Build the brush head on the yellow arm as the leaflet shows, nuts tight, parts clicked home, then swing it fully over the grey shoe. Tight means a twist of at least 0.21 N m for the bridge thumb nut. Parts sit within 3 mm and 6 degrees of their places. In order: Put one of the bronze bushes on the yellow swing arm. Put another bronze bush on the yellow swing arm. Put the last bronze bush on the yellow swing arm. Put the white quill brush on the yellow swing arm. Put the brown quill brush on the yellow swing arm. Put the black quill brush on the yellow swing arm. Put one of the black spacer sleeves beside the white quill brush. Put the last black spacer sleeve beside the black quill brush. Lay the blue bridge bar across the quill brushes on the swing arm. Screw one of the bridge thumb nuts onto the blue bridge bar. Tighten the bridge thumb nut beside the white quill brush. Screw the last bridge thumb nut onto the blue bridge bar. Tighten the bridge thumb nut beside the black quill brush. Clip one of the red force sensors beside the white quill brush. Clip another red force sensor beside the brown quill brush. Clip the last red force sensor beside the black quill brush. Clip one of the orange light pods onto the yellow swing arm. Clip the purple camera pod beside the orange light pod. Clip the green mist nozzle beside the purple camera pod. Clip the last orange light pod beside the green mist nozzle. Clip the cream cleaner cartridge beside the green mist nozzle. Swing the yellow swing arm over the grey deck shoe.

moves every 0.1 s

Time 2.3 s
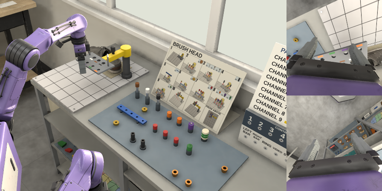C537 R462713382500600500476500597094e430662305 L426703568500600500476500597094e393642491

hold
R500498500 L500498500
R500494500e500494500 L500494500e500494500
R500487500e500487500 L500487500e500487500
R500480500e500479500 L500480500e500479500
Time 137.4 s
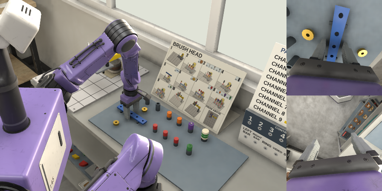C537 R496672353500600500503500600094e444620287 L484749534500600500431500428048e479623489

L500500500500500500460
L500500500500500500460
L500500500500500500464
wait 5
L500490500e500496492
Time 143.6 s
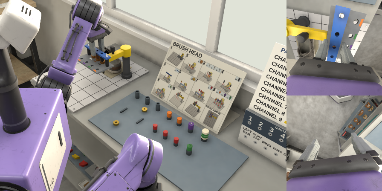C537 R496672353500600500503500600094e444621287 L442695587500600500427500432039e450611509

L501479496500500500508
L505471484
L509469469
L513476453
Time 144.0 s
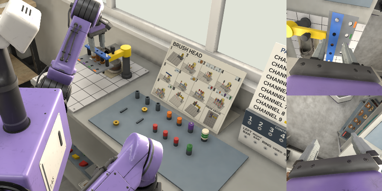C537 R496672353500600500503500600094e444620287 L443688584500600500427500432047e450606502

L516487442e515479447
L517503438e518485447
L517519441
L515535447
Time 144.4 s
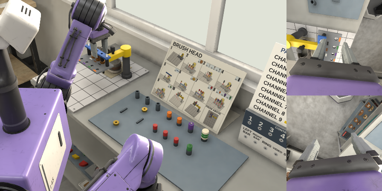C537 R496672353500600500504500600094e444620287 L450685562500600501427501432047e456600484

L513546454
L511553460
L510556464
L509557466
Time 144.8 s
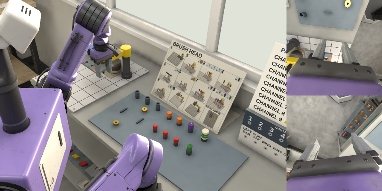C537 R496672353500600500503500600094e444620287 L454700549500600500427500432047e460601478

L509557466e512510506
L509557466
L509556467
L508550470
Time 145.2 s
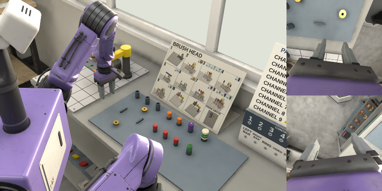C537 R496672353500600500503500600094e444621287 L457721537500600500427500432047e464604481

L507543474
L505533480
L504524486
L502513492
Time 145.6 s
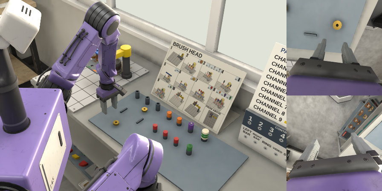C537 R496672353500600500503500600094e444621287 L459736528500600500427500432047e465608488

hold
hold
hold
L507505493500501500500
